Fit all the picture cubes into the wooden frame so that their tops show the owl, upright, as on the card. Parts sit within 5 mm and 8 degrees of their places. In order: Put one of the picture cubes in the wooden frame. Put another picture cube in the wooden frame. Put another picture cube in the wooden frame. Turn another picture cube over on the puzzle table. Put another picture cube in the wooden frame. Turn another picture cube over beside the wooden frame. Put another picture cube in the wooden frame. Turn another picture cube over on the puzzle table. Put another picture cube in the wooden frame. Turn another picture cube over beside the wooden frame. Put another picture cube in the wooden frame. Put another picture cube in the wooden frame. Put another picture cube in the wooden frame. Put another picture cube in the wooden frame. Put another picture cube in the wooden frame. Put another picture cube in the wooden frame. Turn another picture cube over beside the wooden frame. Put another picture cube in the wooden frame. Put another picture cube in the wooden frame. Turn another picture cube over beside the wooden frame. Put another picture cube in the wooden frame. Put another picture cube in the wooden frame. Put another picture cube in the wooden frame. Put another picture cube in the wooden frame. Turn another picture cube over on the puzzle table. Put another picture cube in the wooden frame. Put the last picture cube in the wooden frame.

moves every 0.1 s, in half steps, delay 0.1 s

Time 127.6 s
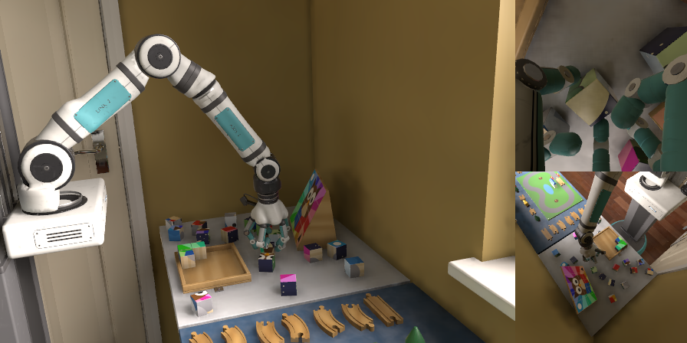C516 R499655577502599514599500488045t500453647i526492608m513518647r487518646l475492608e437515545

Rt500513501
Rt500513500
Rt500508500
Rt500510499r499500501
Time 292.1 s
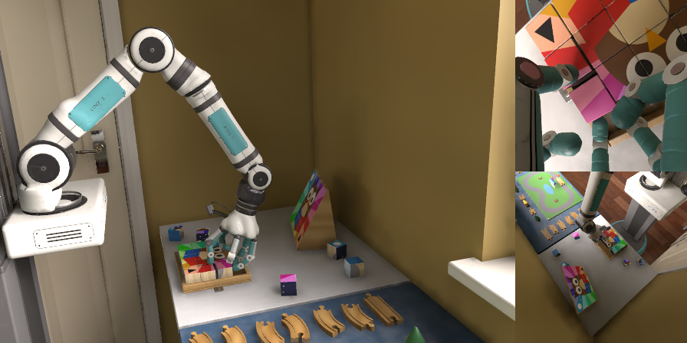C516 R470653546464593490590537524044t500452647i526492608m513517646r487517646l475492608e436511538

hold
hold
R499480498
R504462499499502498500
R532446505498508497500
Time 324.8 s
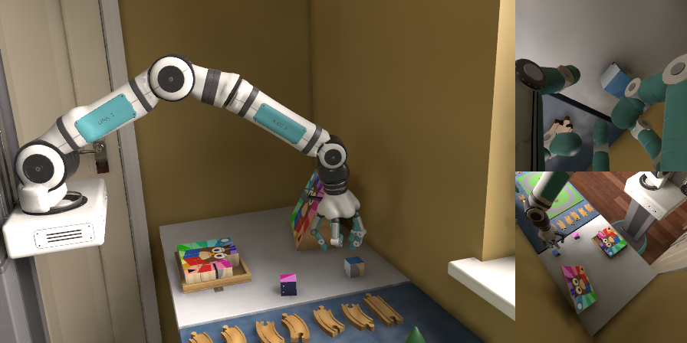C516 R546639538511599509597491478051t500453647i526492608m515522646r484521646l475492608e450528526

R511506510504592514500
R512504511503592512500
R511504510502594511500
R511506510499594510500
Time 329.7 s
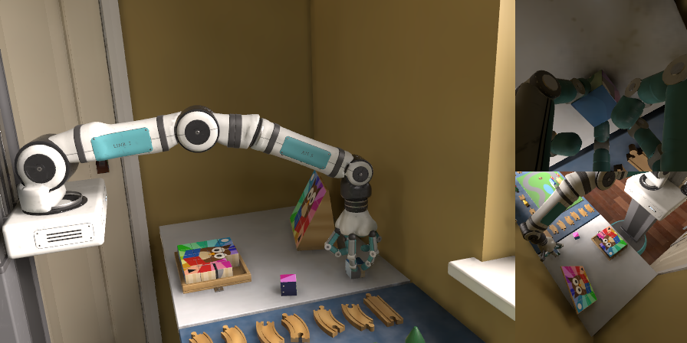C516 R554655541500600500522500403036t500468647i526492608m513519647r487519647l475492608e459557531

R497480499
R497458499
R488424500502498499500
R475404502502494499500
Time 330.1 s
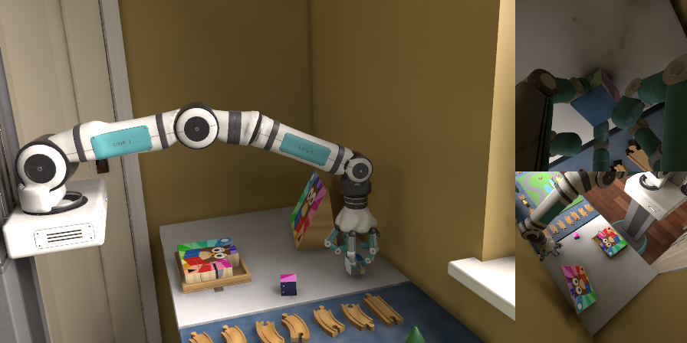C516 R554649542500600500523500403036t500468647i526492608m513519647r487519647l475492608e458550531

R451420506499480498500
R428456511498464501500
R411480513500450500500
R401488513500440500500
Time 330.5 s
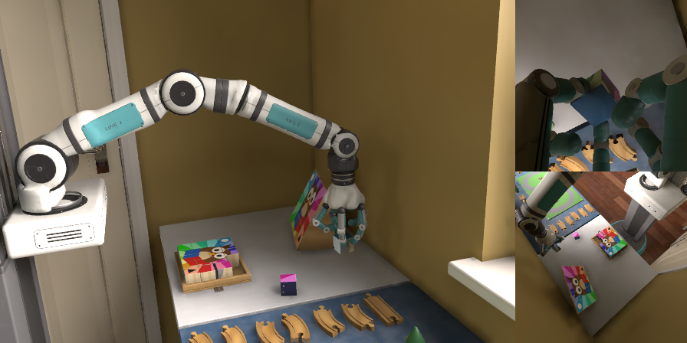C516 R543636543501600500541500409036t500468647i526492608m513519647r487519647l475492608e449527531

R386494515497432499500
R375500517497424499500
R371512518498422501500
R372526517498426501500
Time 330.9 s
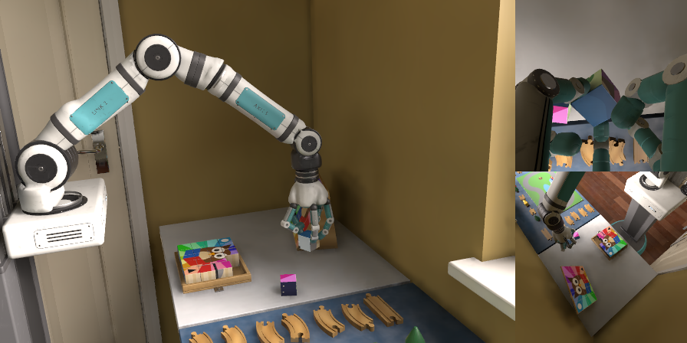C516 R518635547503600499581497441036t500468647i526492608m513519647r487519647l475492608e435509533

R402552511498446501500
R448580505498472501500
R482582502
R494556499
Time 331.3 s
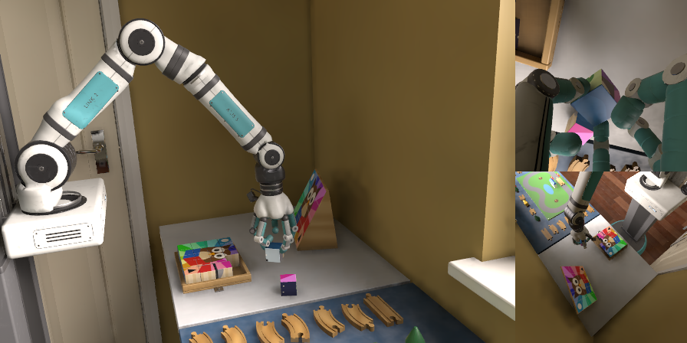C516 R502648549503600498595497470036t500468647i526492608m513519647r487519647l475492608e435510535

R498528497
R498512497
R499504498
hold
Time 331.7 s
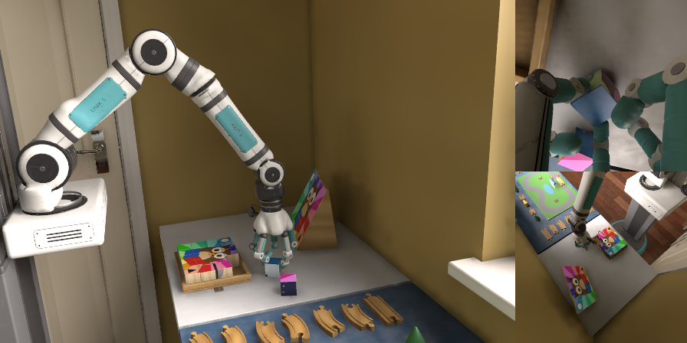C516 R501655549502600499595497470036t500468647i526492608m513519647r487519647l475492608e437512536

hold
R499498498t500499500m501502500r499502500
Rt500486500m502503500r498503500
Rt500487499m503504500r497504500
Rt500487499
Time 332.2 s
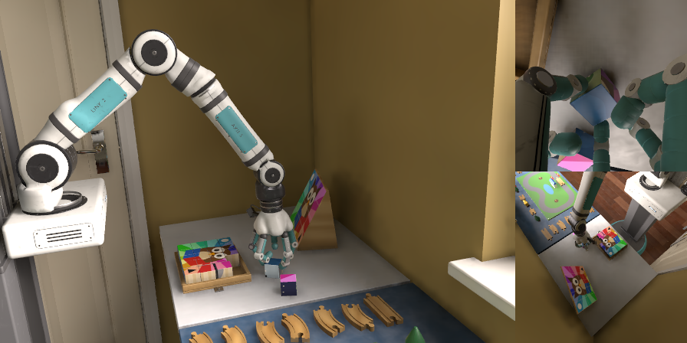C516 R502655549502600499595497470046t500458647i526492608m515521647r485521647l475492608e438512536

Rt500493500m501501500r499501500
Rt500498501m500499500r500499500
hold
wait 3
R501478497
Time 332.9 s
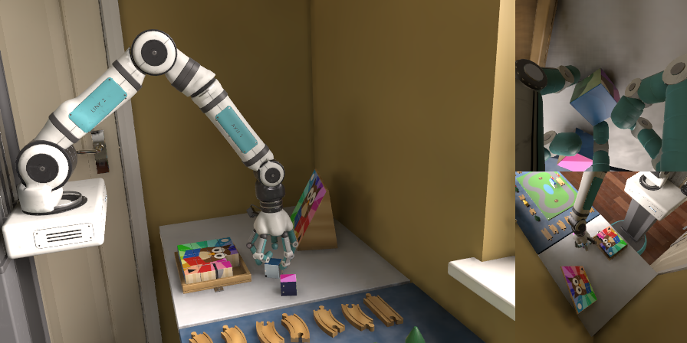C516 R502655549502600499595497470051t500453647i526492608m516522647r484521647l475492608e438512536

R503460501497500502500
R509460518476500511500
R517472537451500520500
R521480543434500524500
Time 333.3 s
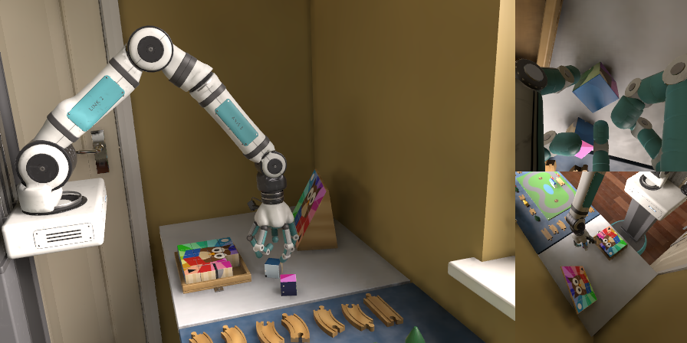C516 R503648551497599487595499470051t500453647i526492608m516521647r484521647l475492608e437514542

R519486540430500524500
R515488533443502518500
R509492525463502512500
R506494513480500506500
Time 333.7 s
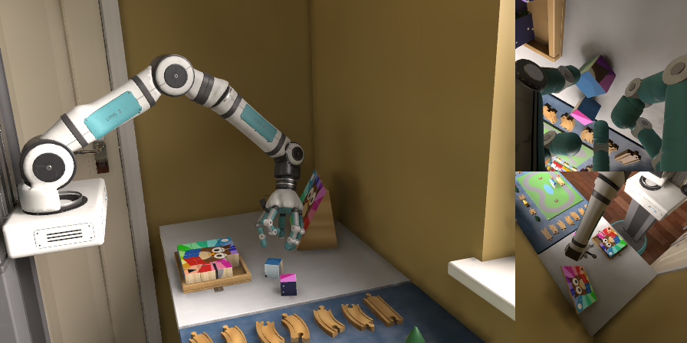C516 R507645558483583447595500470051t500453647i526492608m516521647r484521647l475492608e444532556

hold
hold
hold
hold
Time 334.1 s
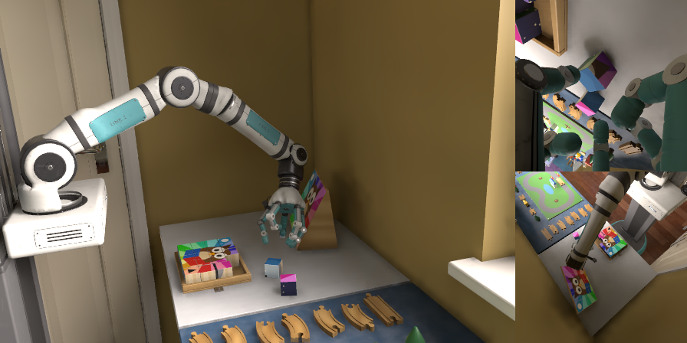C516 R507644559482580442595500470051t500453647i526492608m516521647r484521647l475492608e444535558

R496506493
R494516487
R490528478
R487538473
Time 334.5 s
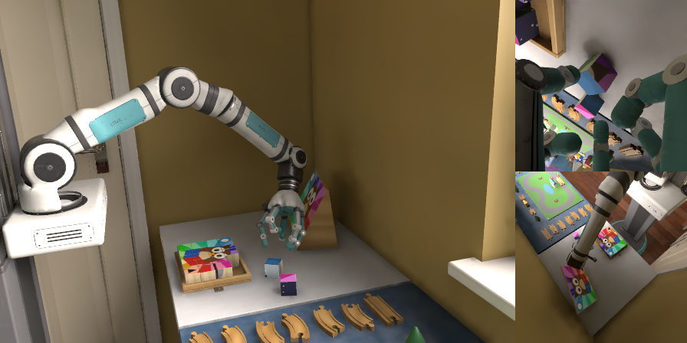C516 R506648557482580442595500470051t500453647i526492608m516521647r484521647l475492608e445535557

R486540471502502499500
R487534473
R490526478
R493518483
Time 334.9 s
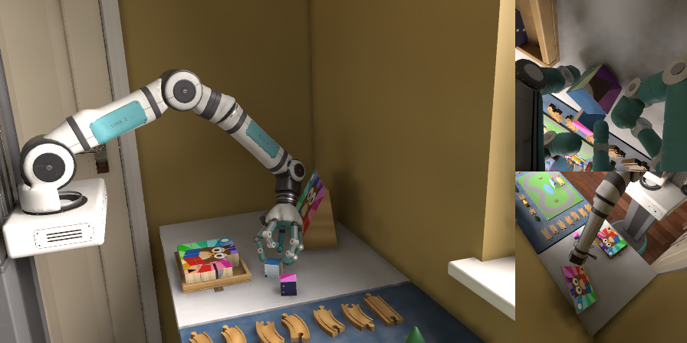C516 R504656552482580443595500469051t500453647i526492608m516521647r484521647l475492608e446537555

R496510491
hold
hold
hold
Rt500514500m497497500r502497499
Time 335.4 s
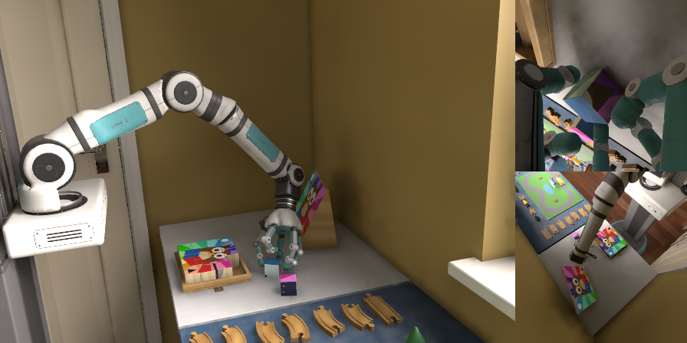C516 R503657551482580443595500469051t500453647i526492608m516521647r484521647l475492608e447537555

hold
Rt500514500
hold
Rt500507499m499498499r501498500
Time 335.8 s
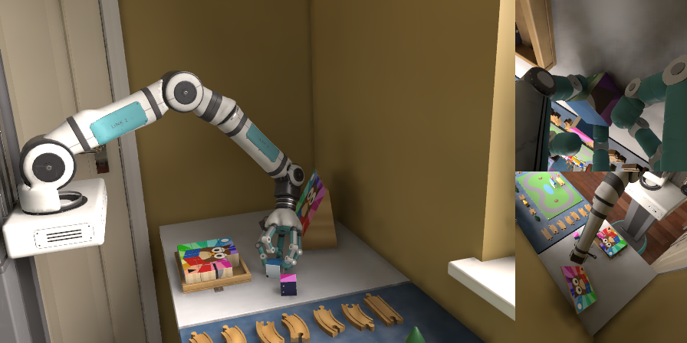C516 R503657551482580443595500469038t500466647i526492608m513520647r486519647l475492608e447537555

Rt500510497m499496498r502497500
Rt500511496m499494497r503496500
Rt500512495m499492496r504494499
Rt500513494m499490496r504492497
Rm498488495r503490495
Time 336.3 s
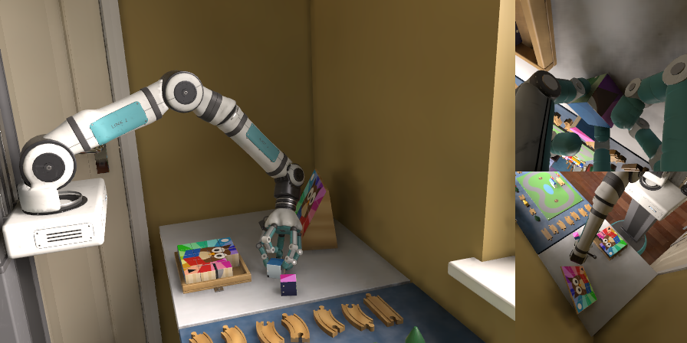C516 R503657551482580443595500469037t500469647i526492608m514520647r487520648l475492608e447537555

hold
hold
R498480497
R499458496
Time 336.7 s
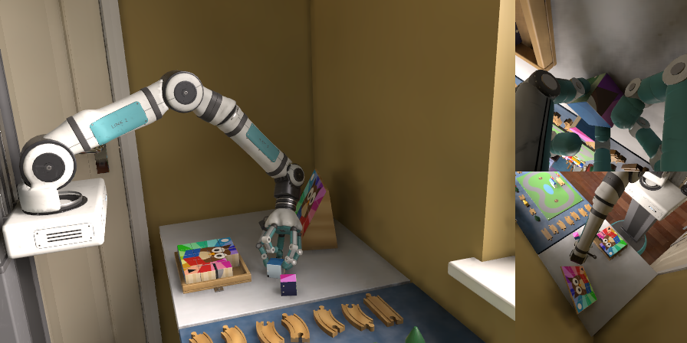C516 R503657551482580443595500469036t500468647i526492608m514519647r488519647l475492608e446536555

R509426492508500497500
R522412483520500494500
R543436472548500485500
R560478461570500478500
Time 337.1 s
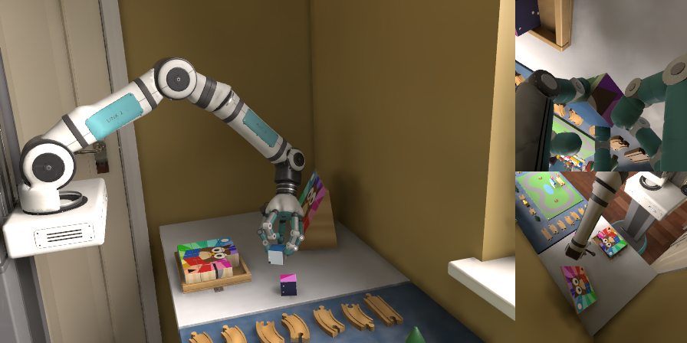C516 R507642549485586452595500469036t500468647i526492608m514519647r488519647l475492608e442522547

R572496465576500474500
R577496476573502473500
R566494483567502475500
R547494484561500477500
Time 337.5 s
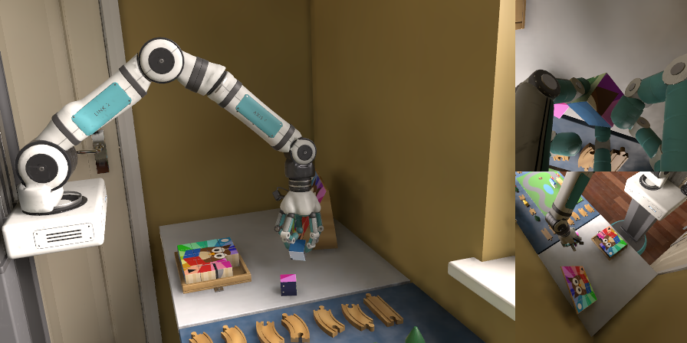C516 R524641544503600508595500469036t500468647i526492608m514519647r488519647l475492608e442517529

R532494484558500479500
R526496481556500480500
R526506481558500479500
R524520482560502478500
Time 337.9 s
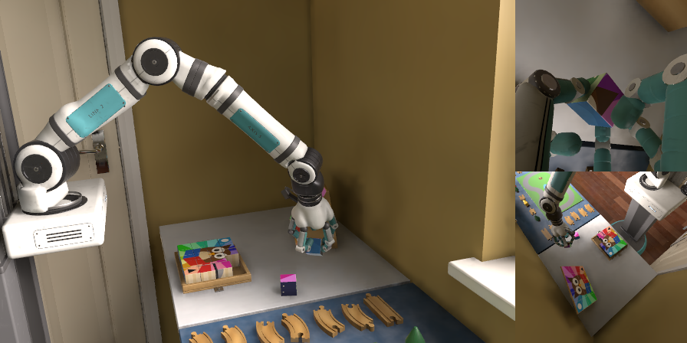C516 R530640542515589543595499468036t500468647i526492608m514519647r488519647l475492608e444519517

R519544485550502482500
R511570491532500486500
R502572496517500493500
R498552501508500497500
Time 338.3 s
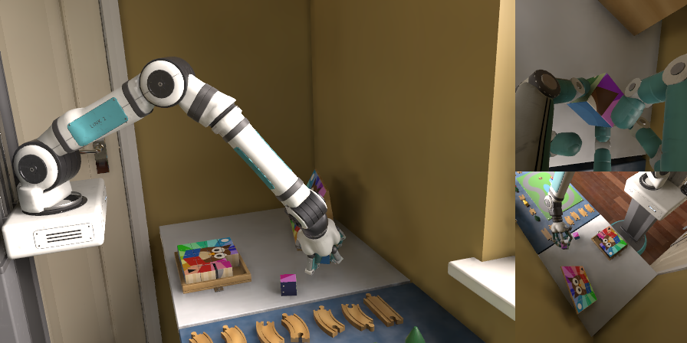C516 R534651540524571567595499468036t500468647i526492608m514519647r488519647l475492608e451533509

R497528499
R497514499
R497506499
hold
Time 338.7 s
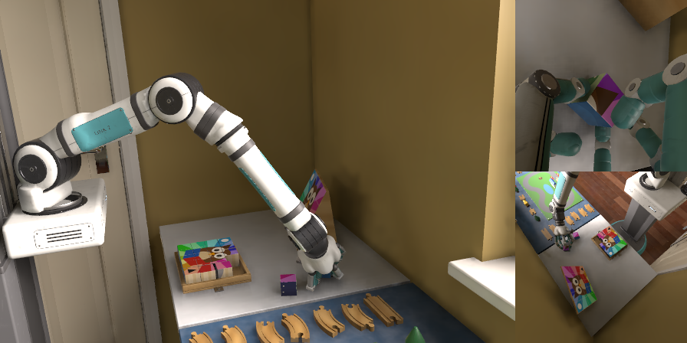C516 R534657540524569568595499468036t500468647i526492608m514519647r488519647l475492608e453536508

hold
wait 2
R498500501
hold
hold
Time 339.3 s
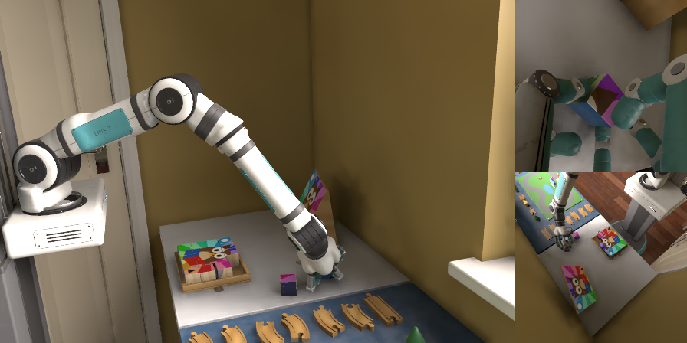C516 R534657541524569568595499468036t500468647i526492608m514519647r488519647l475492608e453537508

R498498501t500498500m501501500r499502500
Rt500488499m502503500r498503500
Rt500490498m503504500r497504500
Rt500490498
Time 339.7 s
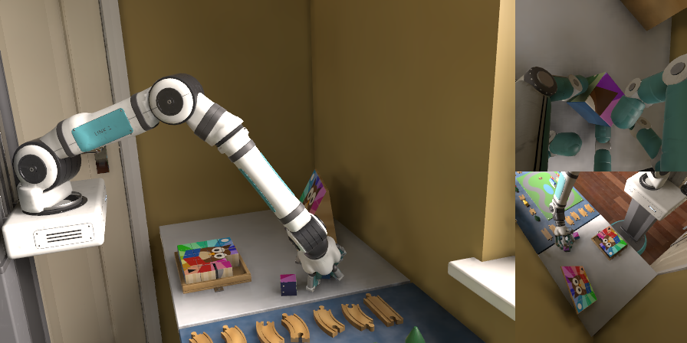C516 R534657541524569568595499468045t500460646i526492608m516521647r487522647l475492608e453536508

Rt500490500m501501500r498500500
Rt500494501m499499500
Rt500498501
hold
hold
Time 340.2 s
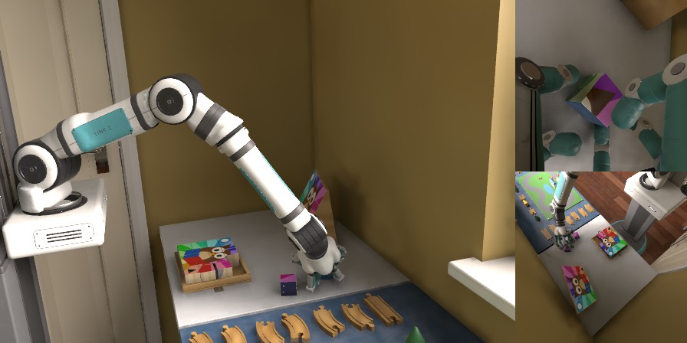C516 R534657541524569568595499468051t500453646i526492608m516521647r485522647l475492608e453536508

hold
R495484489
R493468478498496497500
R493464483484476479500
R495472496469454463500
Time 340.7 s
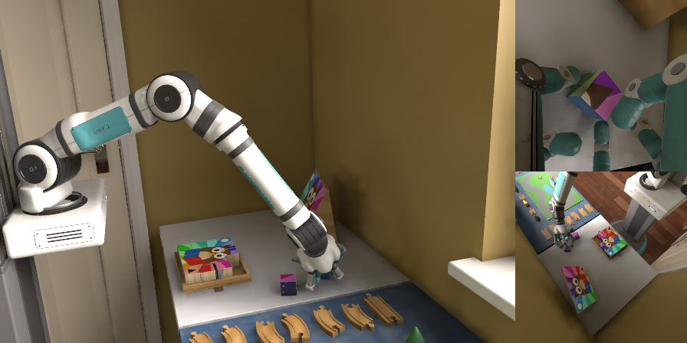C516 R533653538524570567595496470051t500453646i526492608m516521647r485522647l475492608e451532507

R496482505462438456500
R497486507458430454500
R495490508458426454500
R497488509458422458500
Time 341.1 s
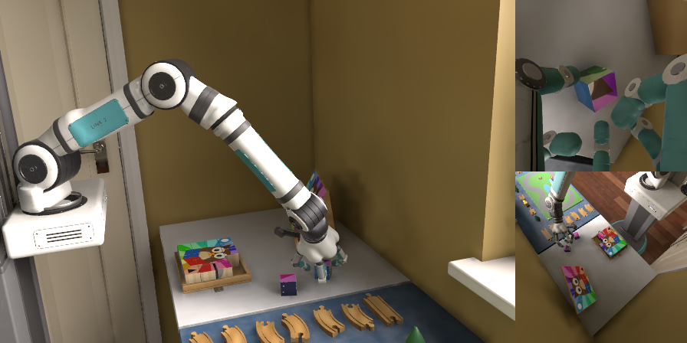C516 R533650538520580556590463521051t500453646i526492608m516521647r485522647l475492608e448527512

R495492508460420461500
R496490508463420465500
R494492509463418469500
R497490509464414471500
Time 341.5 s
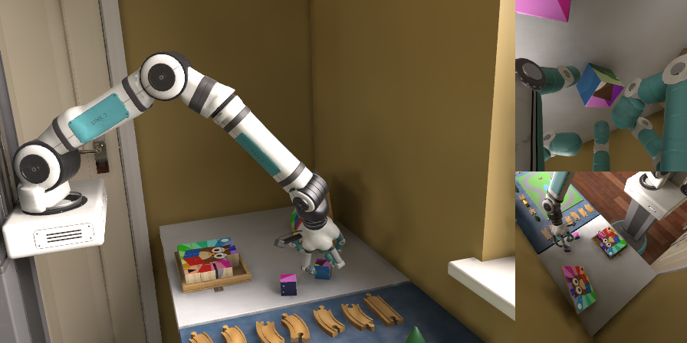C516 R532649540515589543548456576051t500453646i526492608m516521647r485522647l475492608e447524518

R497490509465412475500
R496492508467412479500
R496492508469412482500
R496492508470410484500
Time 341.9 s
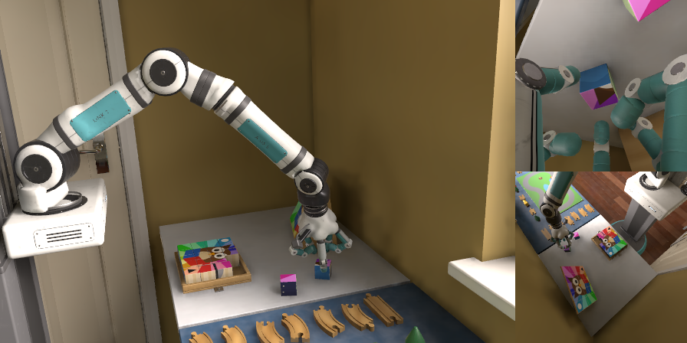C516 R531647541509596527483475595051t500453646i526492608m516521647r485522647l475492608e447522523

R496492508471408488500
R494494509472408494500
R496492508475412498500
R494492509477418501500
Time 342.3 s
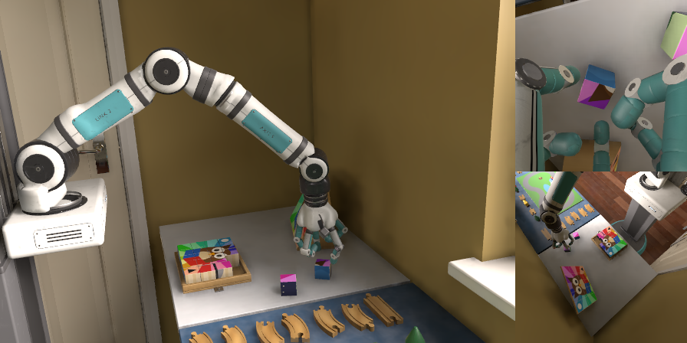C516 R530646543503599511425495566051t500453646i526492608m516521647r485522647l475492608e447523529

R496490508484438501500
R496492508489460502500
R495494503496480501500
hold
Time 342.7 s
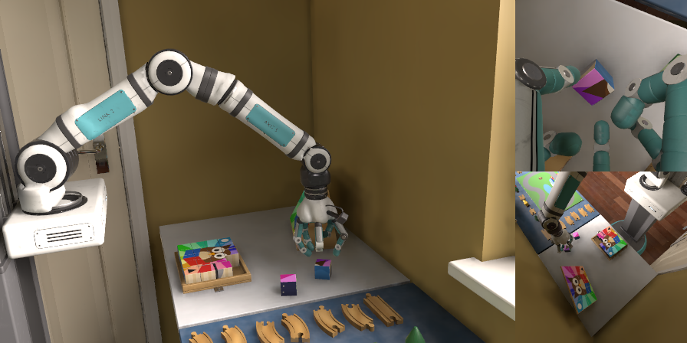C516 R529645544500600500405500531051t500453646i526492608m516521647r485522647l475492608e446523532

R500498500500500500500
R500498500
hold
hold
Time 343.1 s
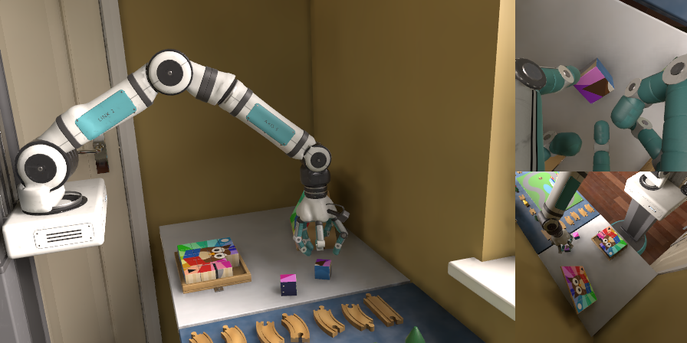C516 R529645544500600500405500530051t500453646i526492608m516521647r485522647l475492608e446524532

R497508499
R498520501
R499532503500498500500
R501538502
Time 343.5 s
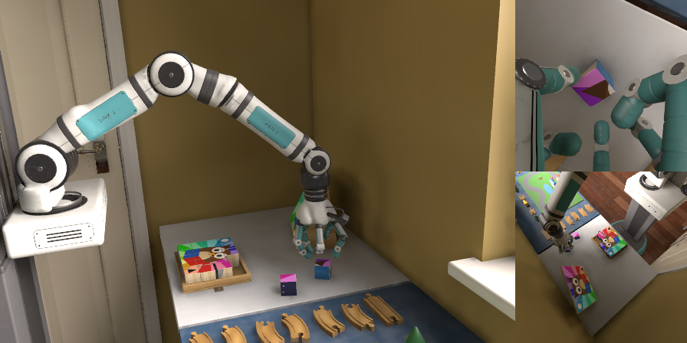C516 R530649545500600500404500529051t500453646i526492608m516521647r485522647l475492608e448526532

R500534500
R499524498
R499512498
hold
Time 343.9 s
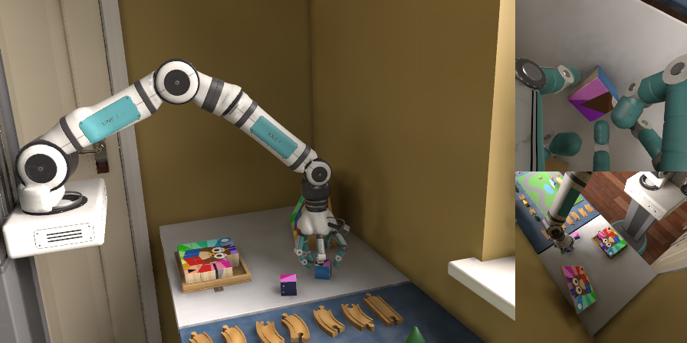C516 R530655545500600500404500529051t500453646i526492608m516521647r485522647l475492608e450529533

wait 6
Rt500513501m497497500r502496500
R499498498
Rt500513500
Rt500508499
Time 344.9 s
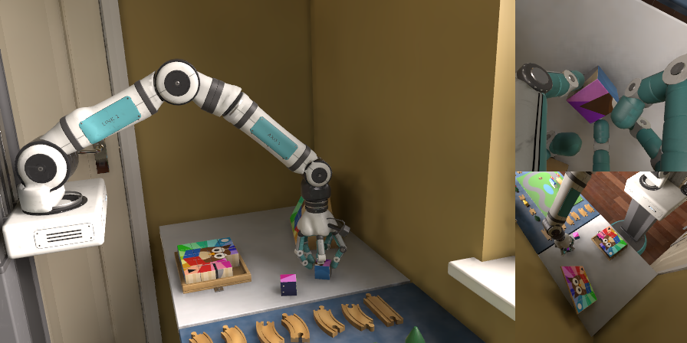C516 R530655545500600500404500529039t500464647i526492608m514519647r486519647l475492608e450529533

Rt500508499
R499498498t500510498m500498500r501498498
Rt500512497m500496499r501496498
Rt500513496m499494499r502494497
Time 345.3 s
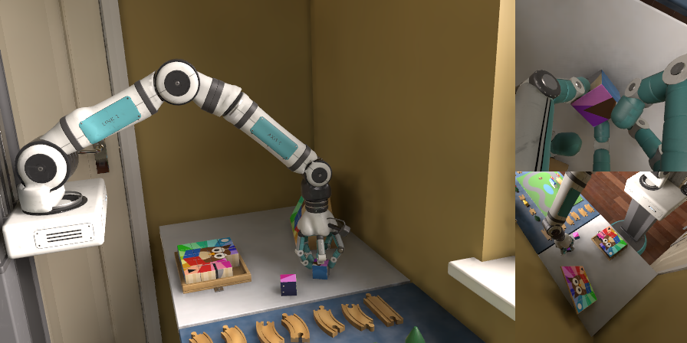C516 R530655545500600500404500529038t500469647i526492608m514520647r487521647l475492608e450529533

Rt500513495m499492498r502492496
Rt500513494m498490496r502489495
Rt500513493m498488495r502487495
hold
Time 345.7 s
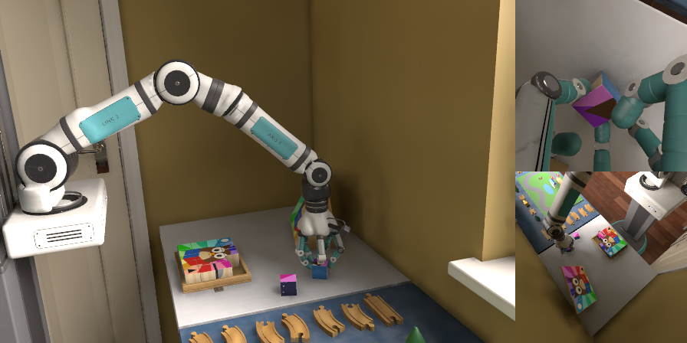C516 R530655545500600500404500529036t500469647i526492608m513520647r487520647l475492608e450529533

R499494498
R499480498
R497460499
R491428501503502501500
